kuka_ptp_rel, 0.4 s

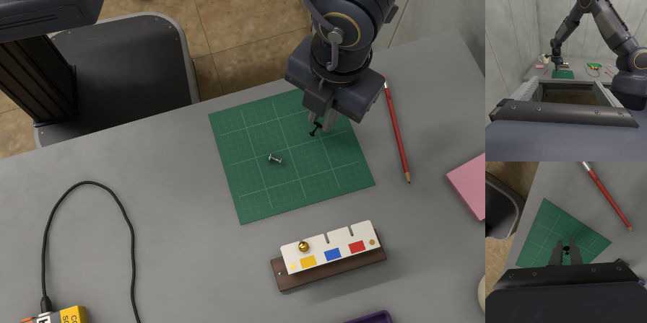R joints 7 43 -40 85 6 48 98, 444 -492 40, -6 -8 -100, 68 -74 2, 13. L joints 5 25 -8 123 70 78 31, 369 49 254, 2 -100 -7, -100 -2 0, 110. Torso joints 499. Camera 312 -756 652, 1 34 -94, 98 -19 -6

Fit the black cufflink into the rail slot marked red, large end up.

R: PTP_REL {A1 -3.77, A2 -6.07, A3 -4.71, A4 10.06, A5 4.70, A6 -16.53, A7 10.71}
R: GRIP(10.2)
